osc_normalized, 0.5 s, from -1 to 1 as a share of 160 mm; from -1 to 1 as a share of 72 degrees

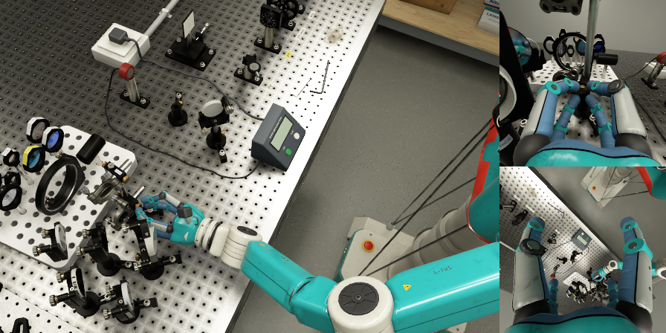R 419 -4 504, 0 0 -100, 0 100 0, 126, tips 0 -73 123, 72 0 123, 0 72 123, -72 0 123. L 709 426 94, 100 5 -5, 6 -65 76, 19, tips 0 17 122, 15 0 122, 0 -15 122, -15 0 122. Camera 385 696 963, 18 -46 -87, -90 -43 4

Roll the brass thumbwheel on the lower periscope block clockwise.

[0.000, 0.000, 0.000, 0.000, 0.000, 0.000, -1.00, 0.000, 0.000, 0.000, 0.000, 0.000, 0.000, 0.000, 0.000, 0.000, 0.000, 0.000, 0.000, 0.055, 0.006, -0.003, 0.000, 0.000, 0.000, 0.63, 0.000, 0.020, 0.013, 0.059, 0.000, 0.024, 0.000, -0.048, 0.018, -0.058, 0.000, 0.019]
